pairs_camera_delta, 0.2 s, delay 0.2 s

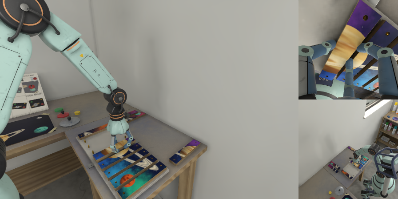R -138 217 680, 0 93 37, 66 28 -70, 43, tips 0 -36 146, 21 15 145, -21 15 145. Base. Camera 485, -1 -93 -37

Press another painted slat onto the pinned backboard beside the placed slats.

position x=+0 y=+10 z=+3 grip=-16 thumb thumb_x=+0 thumb_y=+11 thumb_z=-3 index index_x=-4 index_y=-6 index_z=-2 middle middle_x=+4 middle_y=-5 middle_z=-2
